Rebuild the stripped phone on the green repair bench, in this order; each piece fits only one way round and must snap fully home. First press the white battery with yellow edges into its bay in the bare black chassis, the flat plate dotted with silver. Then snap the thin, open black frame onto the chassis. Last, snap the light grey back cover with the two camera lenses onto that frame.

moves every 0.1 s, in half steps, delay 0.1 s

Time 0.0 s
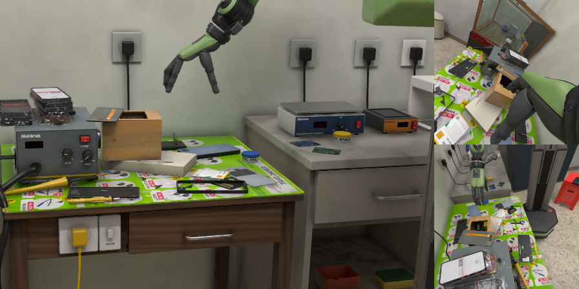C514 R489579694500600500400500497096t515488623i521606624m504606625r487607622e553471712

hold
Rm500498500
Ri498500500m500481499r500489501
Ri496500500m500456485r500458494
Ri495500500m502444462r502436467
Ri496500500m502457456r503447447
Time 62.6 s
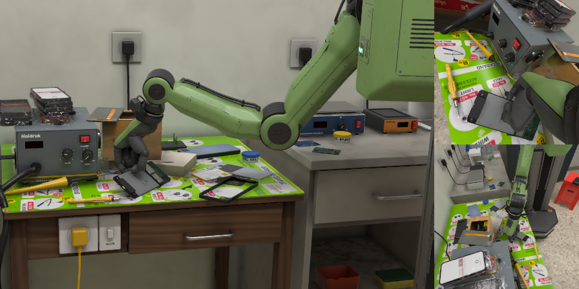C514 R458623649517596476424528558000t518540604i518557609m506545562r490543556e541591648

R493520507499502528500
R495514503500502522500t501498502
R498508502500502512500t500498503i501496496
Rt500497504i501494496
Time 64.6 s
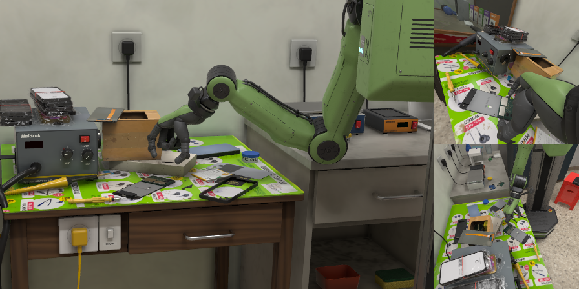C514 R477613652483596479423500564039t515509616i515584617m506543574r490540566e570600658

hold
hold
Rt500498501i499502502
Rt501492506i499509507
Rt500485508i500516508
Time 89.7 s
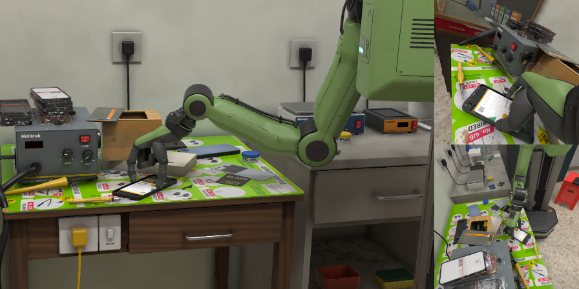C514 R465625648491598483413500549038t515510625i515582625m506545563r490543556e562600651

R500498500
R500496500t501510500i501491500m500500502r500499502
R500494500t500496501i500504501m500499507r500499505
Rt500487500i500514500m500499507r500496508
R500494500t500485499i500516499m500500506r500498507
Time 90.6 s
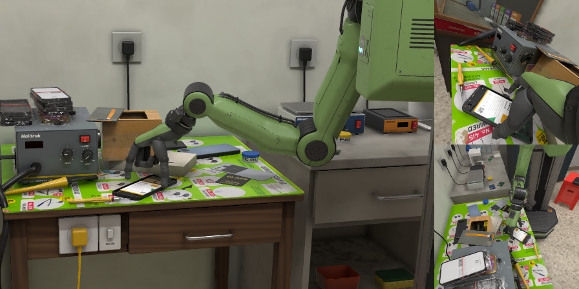C514 R465624648491598483413500549059t515496624i515597625m506544574r490540566e562600651

hold
R501508494498500502500
R500516490
R499516492498500502500
R500514498
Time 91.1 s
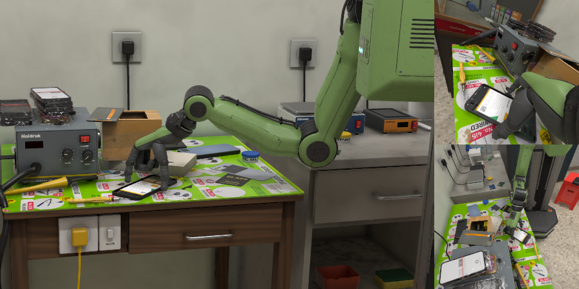C514 R465626647490598482413500549059t515496624i515597625m506544574r490540566e563600650

hold
R500504500
hold
Rt500501500
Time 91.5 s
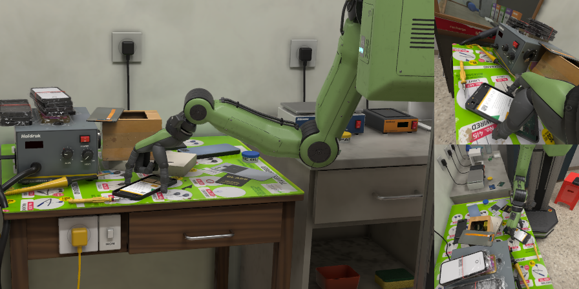C514 R465627647490598482413500549059t515496624i515597625m506544574r490540566e563600650

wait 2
Rt500509500i500491500
Rt500513500i500487500
hold
Rt500509501i500493501m500500499r500500499
Rt501515501i501487501m500500497r500500497
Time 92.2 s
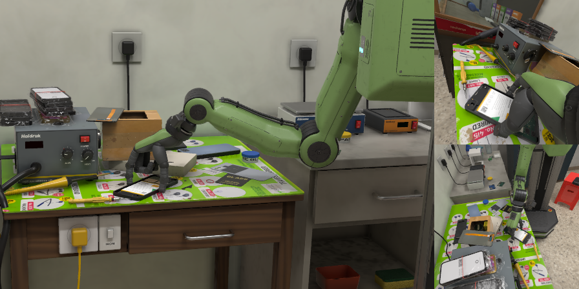C514 R465627647490598482413500549050t515501624i515590625m506544574r490540566e563600650

Rt501521500i501481500
Rm500500497r500500497
Rm500500497r500500497
Rm500500497r500500497
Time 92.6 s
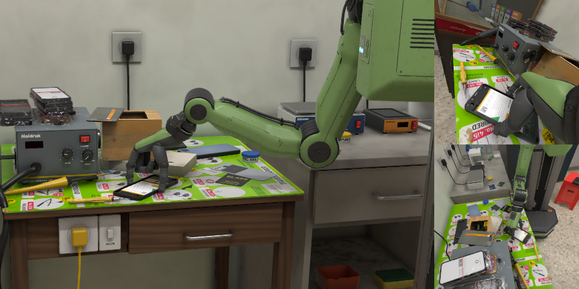C514 R465627647490598482413500549049t515502624i515589626m507544571r490540563e563600650

Rm500500497r500500497
hold
R500502500m500500497r500501497
R500500500
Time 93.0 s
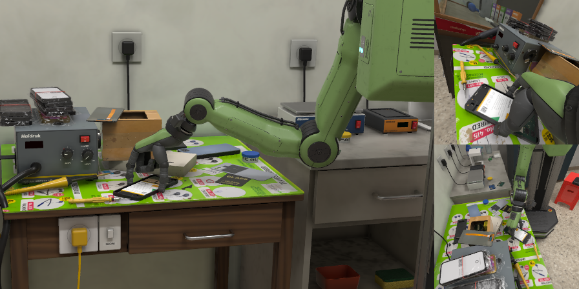C514 R465627647490598482413500549049t515502624i515589626m507544568r490540560e563600650

R500494500
R500490500m500500497r500501498
R500488500
hold
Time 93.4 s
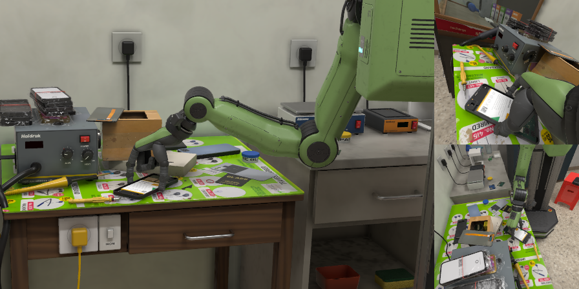C514 R465626647490598482413500549048t515503624i515589626m507544564r490541557e563600650

Rm500501499r500502499
hold
hold
R508480487498500502500
R517464473495500503500
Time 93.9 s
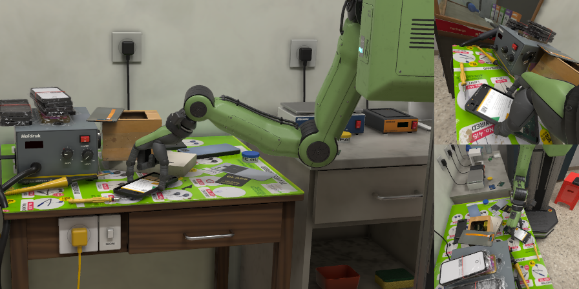C514 R465625647490598482413500549049t515503624i515589626m507545563r490544555e563600650

R530470456489500506500
R538488444484500507500
R541496440482500509500
R538500444482500509500
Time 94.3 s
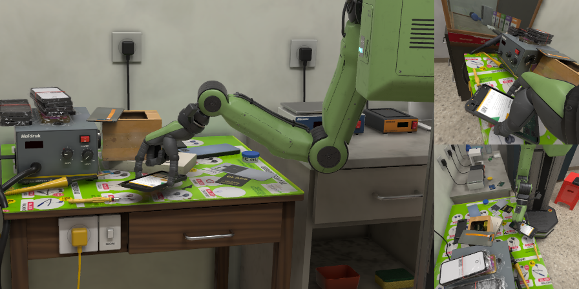C514 R472620637485595473413500549049t515503624i515589626m507545563r490544555e568602646

R525514462487500506500
R509524481493500503500
R501526492
R499524496498500502500
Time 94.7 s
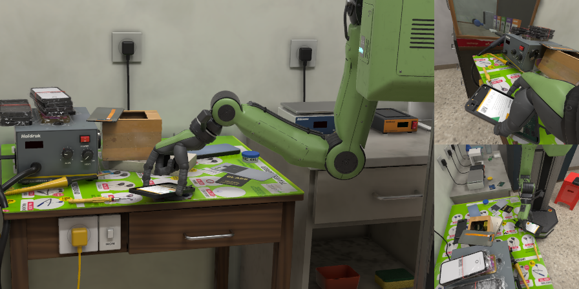C514 R476623630481592466413500549049t515503624i515589626m507545563r490544555e576605640

R499520496
R500516498
R500510500
hold
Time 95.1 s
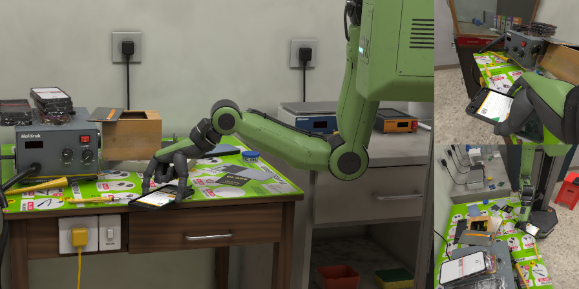C514 R476627629480592466413500549049t515503624i515589626m507545563r490544555e578605640

hold
R500500500500500500500
hold
hold
hold
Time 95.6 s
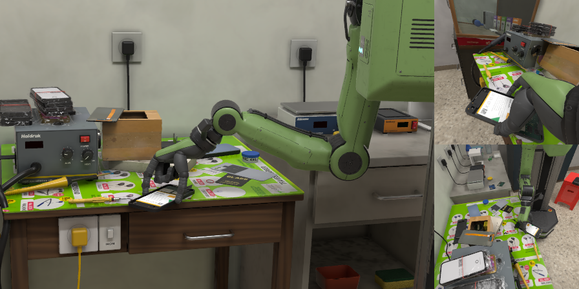C514 R476627630479592466413499549049t515503624i515589626m507545563r490544555e578605640

R500498500500500500500
hold
hold
hold
